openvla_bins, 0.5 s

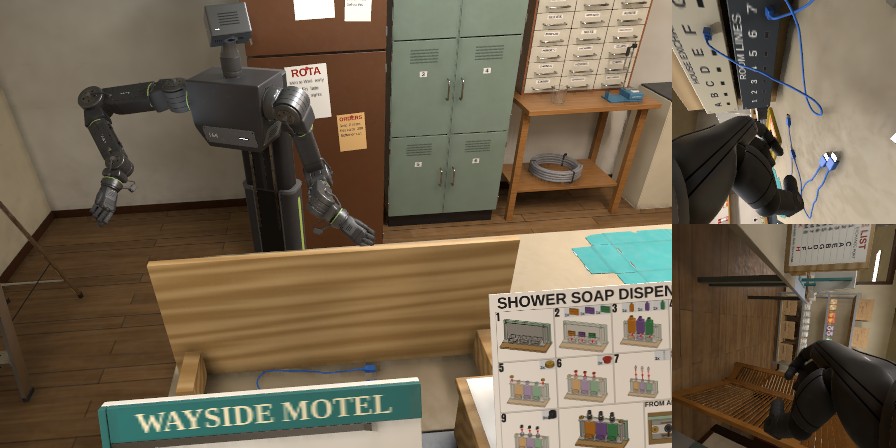R -755 -3 1590, -61 79 9, 49 46 -74, 15, tips 14 20 91, 14 59 92, 5 37 63, -8 33 55, -18 33 50. L 108 64 1568, 68 38 62, -43 -48 77, 16, tips 14 -19 91, 14 -59 91, 5 -37 63, -8 -34 56, -18 -33 50. Base. Camera 1019, -4 -84 -54

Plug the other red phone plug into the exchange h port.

128 128 128 128 128 128 49 128 128 128 128 128 128 128 128 128 128 128 128 128 128 128 128 128 128 128 128 128 51 128 128 128 128 128 128 128 128 128 128 128 128 128 128 128 123 77 112
